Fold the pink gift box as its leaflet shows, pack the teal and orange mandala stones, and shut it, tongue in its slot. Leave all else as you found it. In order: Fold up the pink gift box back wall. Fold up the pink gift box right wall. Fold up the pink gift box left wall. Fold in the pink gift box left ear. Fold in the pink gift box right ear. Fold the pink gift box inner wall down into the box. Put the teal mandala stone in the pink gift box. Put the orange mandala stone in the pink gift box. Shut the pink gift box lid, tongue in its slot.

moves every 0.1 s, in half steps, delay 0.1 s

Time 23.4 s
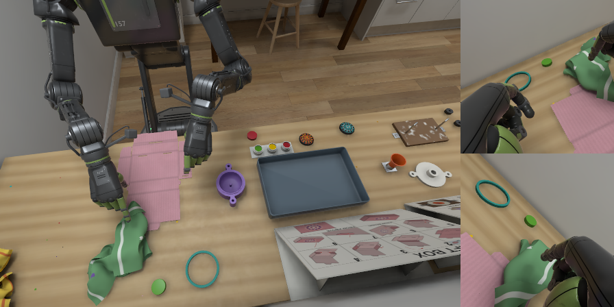C559 R423665310505599487533487407072t515488623i515606624m506544574r490540566l479539560e362642393 L465653338466593489491508599036t515488612i516418613m506456574r490460566l479461560e506649428

hold
hold
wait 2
R496498501
hold
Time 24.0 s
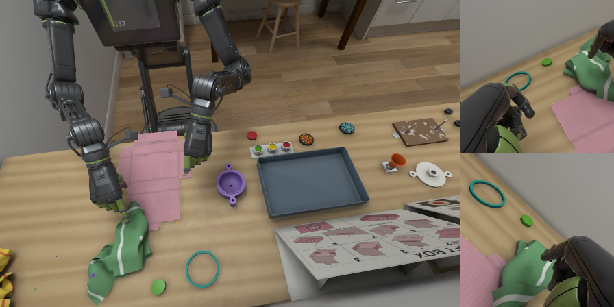C559 R424665310505599487532486406072t515488623i515606624m506544574r490540566l479539560e363642393 L465653338466593489491508599036t515488612i516418613m506456574r490460566l479461560e506649428

hold
hold
hold
Ri502500500m500500511r500499505l501499501
Ri504500501m499509532r499502525l501497513
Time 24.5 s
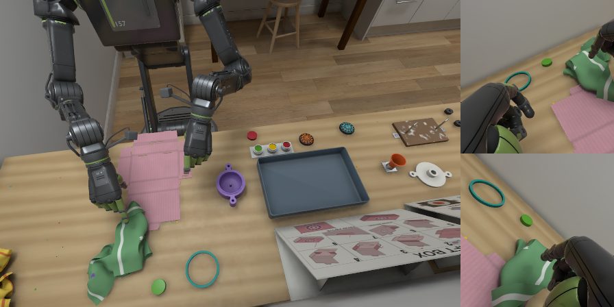C559 R423665310505599487532486406072t515488623i515606624m506544575r490540567l479539560e363642393 L465653338466593489491508599036t515488612i516418613m506456574r490460566l479461560e506649428

Ri505500500m498537547r497527550l499509537
Rm498559537r497556549l493542546
Ri502501500m499552517r499557528l491562529
Rm500527503r500537505l494551506
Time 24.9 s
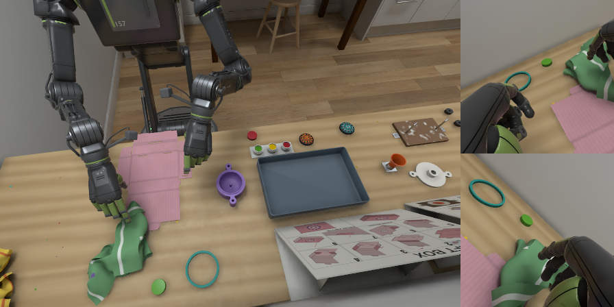C559 R423665310505599487532486406094t515488623i520605624m504588626r487577622l475562607e363642393 L465653338466593489491508599036t515488612i516418613m506456574r490460566l479461560e506649428

Rm500510499r500517498l499525494
Rr500510498l501510495
R501510499501500501500
R503532494506500503500l500506497
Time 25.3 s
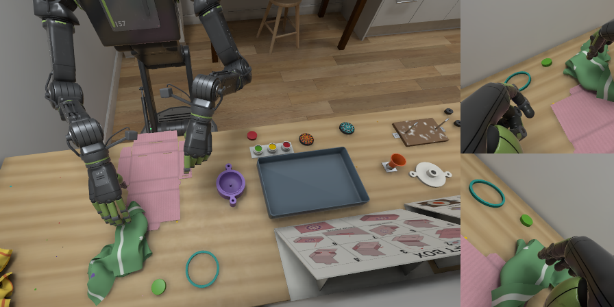C559 R423665310505599487532486406096t515488623i521606624m504606625r487605622l472600605e363642393 L465653338466593489491508599036t515488612i516418613m506456574r490460566l479461560e506649428

R505546490508500503500r500501500
R506548489508500503500l500501499
R503542492
R502534496503500500500
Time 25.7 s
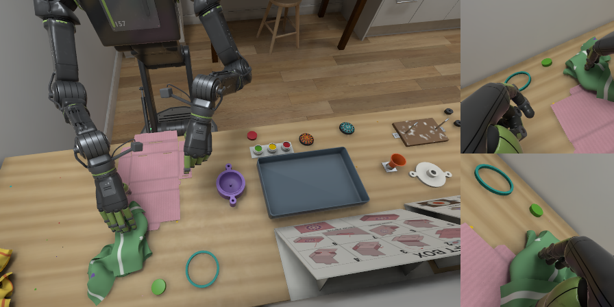C559 R424675308502600493532493406096t515488623i521606624m504607625r488607621l472604602e366641392 L465653338466593489491508599036t515488612i516418613m506456574r490460566l479461560e506649428

R499528499l500500501
R499524499l500499501
R497520500l499500500
Rl500501500
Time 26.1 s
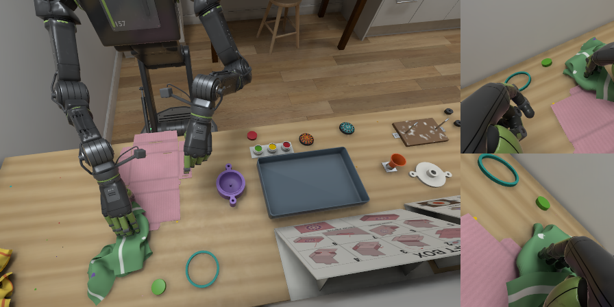C559 R424682307502600494532493406096t515488623i521606624m504607625r488607621l472603603e368641393 L465653338466593489491508599036t515488612i516418613m506456574r490460566l479461560e506649428

hold
hold
Rt500502501i500497501m500496501r500497500l500499501
Rt500504501i500495501m500494500r500495500l500497502
Rt500505501r500495500
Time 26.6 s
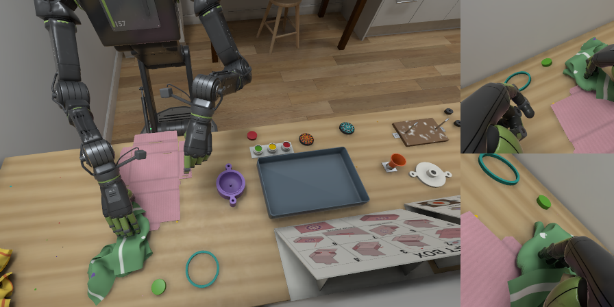C559 R424682307502600493532493406096t515488623i521606624m504606625r488606622l472604602e368642393 L465653338466593489491508599036t515488612i516418613m506456574r490460566l479461560e506649428

Rt500507501i500493501m500495500r500495500l500496502
R499500501i500493500m500494500r500495500l500496502
Ri500494500m500494500r500495500
Ri500495500m500495500r500495500
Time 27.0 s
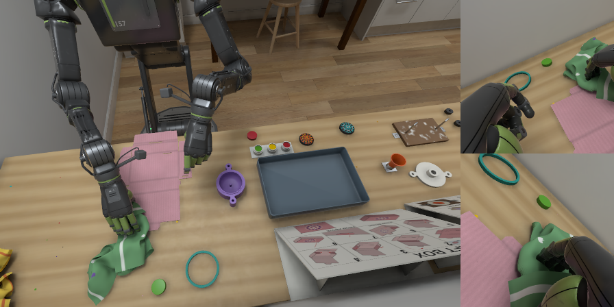C559 R424682307502600493532493406089t515495624i521598625m504599625r488599621l472599605e368642393 L465653338466593489491508599036t515488612i516418613m506456574r490460566l479461560e506649428

Ri500493500m500495500r500495500
Rm500494500r500495500l500499501
Rt500502499i500494500m500495500r500495500
Rt500504499i500493500m500495500r500495500l500497501
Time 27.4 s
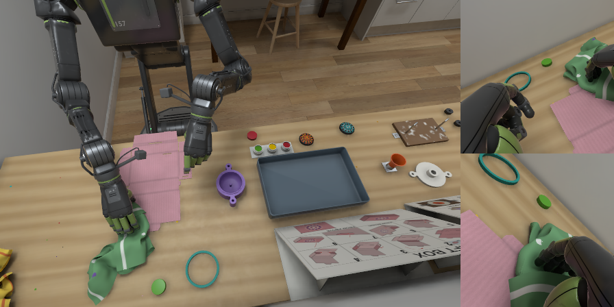C559 R424682307502600494532493406080t515496625i521591625m504592625r488593621l472598606e368642393 L465653338466593489491508599036t515488612i516418613m506456574r490460566l479461560e506649428

Rt500505500i500493500m500495500r500495500l500495502
Rt500506500i500493500m500495500r500495500l500494502
Rt500507500i500494500m500495500r500495500l500494501
Ri500494500m500495500r500495500l500496500
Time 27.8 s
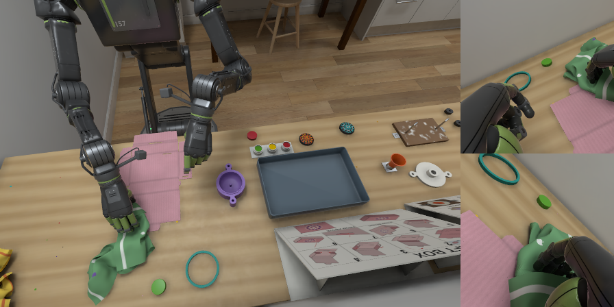C559 R424682307502600494532493406070t515500624i521584625m504586625r488587621l473590609e368642393 L465653338466593489491508599036t515488612i516418613m506456574r490460566l479461560e506649428

Rt500506500i500495500m500495500r500495500l500500499
Rt500506500i500495500m500495500r500495500
Rt500507500i500495500m500495500r500495500l499503498
Rt500506500i500495500m500495500r500495500l499503498
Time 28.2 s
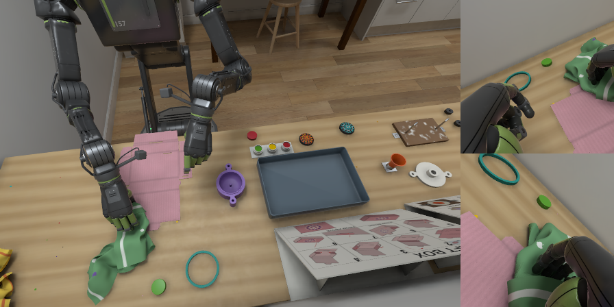C559 R424682307502600493532493406057t515507624i521578625m504581625r488581621l474583611e368642393 L465653338466593489491508599036t515488612i516418613m506456574r490460566l479461560e506649428

Rt500506500i500496500m500495500r500495500l499507498
Rt500505500i500496500m500495500r500495500l499508498
Rt500505500i500496500m500495500r500495500
Rt500505500i500496500m500495500r500495500
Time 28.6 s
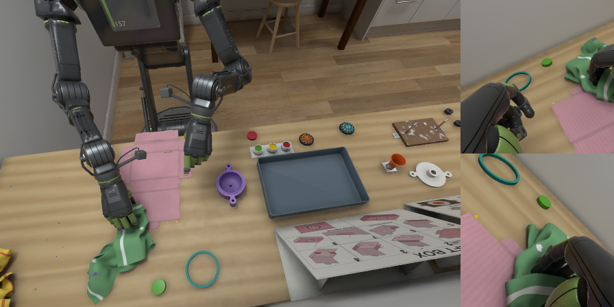C559 R424682307502600493532493406046t515514624i521574625m504575625r488574621l473586610e368642393 L465653338466593489491508599036t515488612i516418613m506456574r490460566l479461560e506649428

Rt500505500i500496500m500495500r500495500
Rt500504500i500496500m500495500r500495500
Rt500504500i500496500m500495500r500495500
Rt500504500i500496500m500495500r500495500
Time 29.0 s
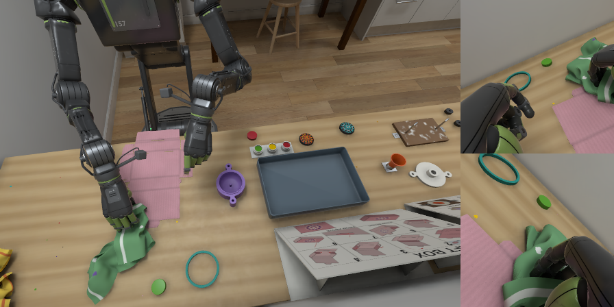C559 R424682307502600493532493406036t515518624i521569625m504570625r488568622l473590609e368642393 L465653338466593489491508599036t515488612i516418613m506456574r490460566l479461560e506649428

Rt500504500i500496500m500495500r500495500
Rt500504500i500495500m500494500r500495500
Rt500504500i500495500m500494500r500495500
Rt500499500i500495500m500494500r500495500
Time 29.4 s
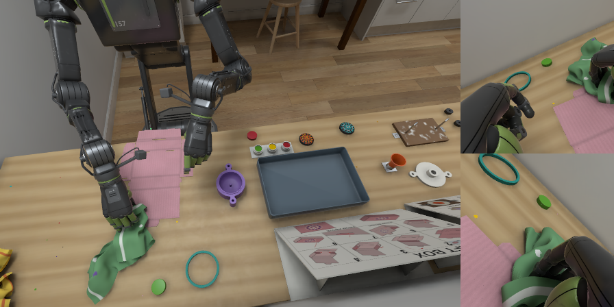C559 R424682307502600493532493406027t515522624i521565625m504564626r488562622l472590609e368642393 L465653338466593489491508599036t515488612i516418613m506456574r490460566l479461560e506649428

Ri500495500m500494499r500495500
Ri500495500m500494499r500495500
Ri500495500m500494500r500495500
Ri500494500m500495500r500495500
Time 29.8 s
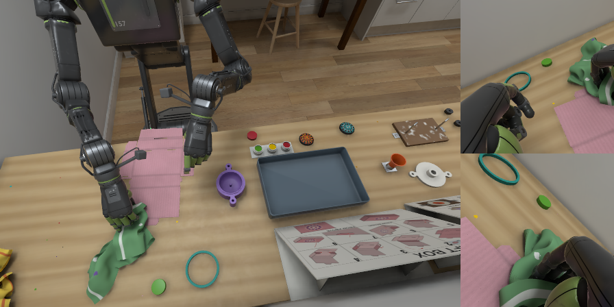C559 R424682307502600493532493406022t515521624i521559626m504558625r488556622l472590609e368642393 L465653338466593489491508599036t515488612i516418613m506456574r490460566l479461560e506649428

Ri500494500m500494500r500495500
Ri500494499m500494499r500495500
Ri500493499m500494500r500495500
Rt500504499i500498499m500499499
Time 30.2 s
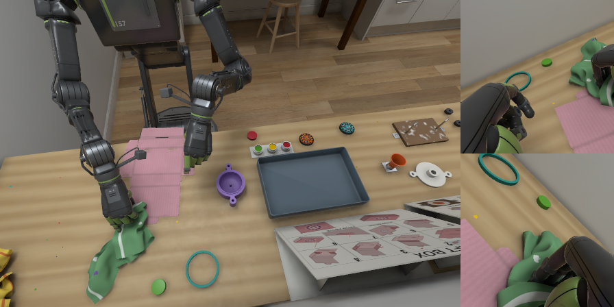C559 R424682307502600493532493406017t515520624i521553626m504552626r488550622l472590609e368642393 L465653338466593489491508599036t515488612i516418613m506456574r490460566l479461560e506649428

Rt500512498i500495498m500498498
Rt501519497i499493497m500497498
Rt501519496i499491497m501495498
hold
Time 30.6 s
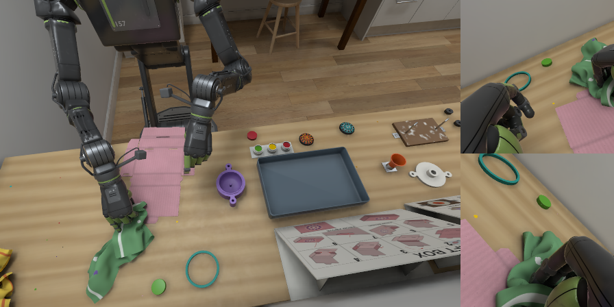C559 R424682307502600493532493406007t515527624i521548624m504550625r488547622l472590609e368642393 L465653338466593489491508599036t515488612i516418613m506456574r490460566l479461560e506649428

Rt501514496i500491497m501494498
Rt501514496i500491496
Ri499491496m500494498
R500500503t501516496i499491496m500494498
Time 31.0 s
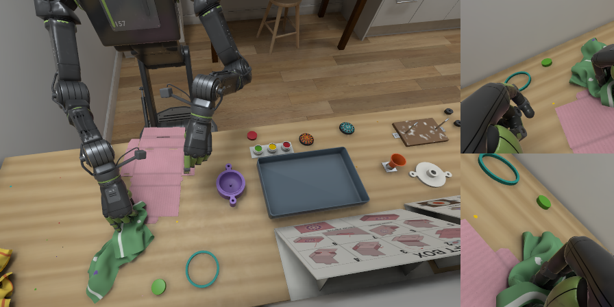C559 R424682307502600493532493406003t516529623i521547625m505548625r488547622l472590609e368642393 L465653338466593489491508599036t515488612i516418613m506456574r490460566l479461560e506649428

hold
Ri499490496
hold
Rt501516495
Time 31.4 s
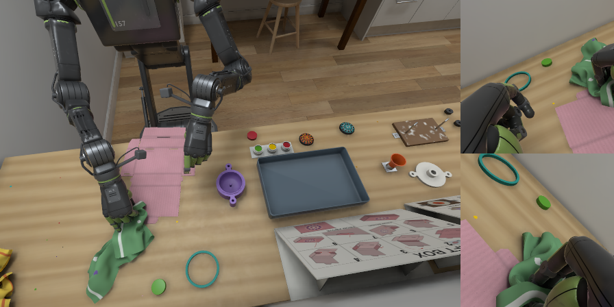C559 R424682307502600493532493406003t516530624i522548625m504548626r488547622l472590609e368642393 L465653338466593489491508599036t515488612i516418613m506456574r490460566l479461560e506649428

hold
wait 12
R499488501496500498500
R499476501492500497500
R499468499487500495500
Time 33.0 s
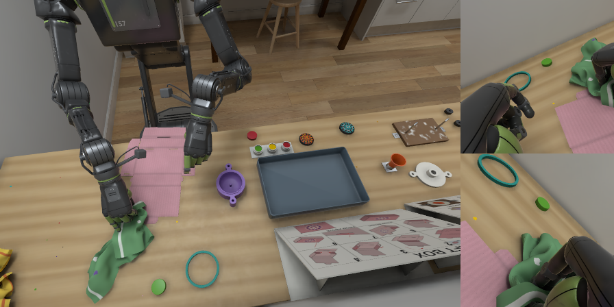C559 R425681307503600491532491406002t515530624i520547624m504547626r488547622l472590609e368642393 L465653338466593489491508599036t515488612i516418613m506456574r490460566l479461560e506649428

R499466496486500494500
R499472484482500492500
R498480472478500494500
R497492459473500492500
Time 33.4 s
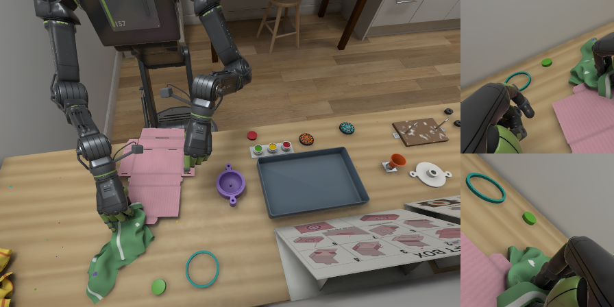C559 R425675304506598482531480407002t515530624i520547624m504547626r488547622l472590609e365644394 L465653338466593489491508599036t515488612i516418613m506456574r490460566l479461560e506649428

R496498452472500491500
R497500450471500489500
R499500452471500489500
R498502455473500492500
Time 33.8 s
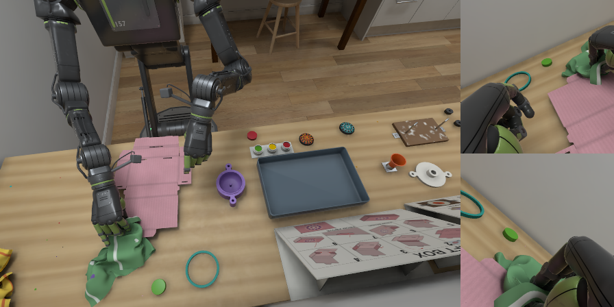C559 R424675292513591460529458414002t515530624i520547625m504547626r488547622l472590609e366644395 L465653338466593489491508599036t515488612i516418613m506456574r490460566l479461560e506649428

R498502458476500492500
R497504459479500492500
R497504462480500494500
R498502472485502495500
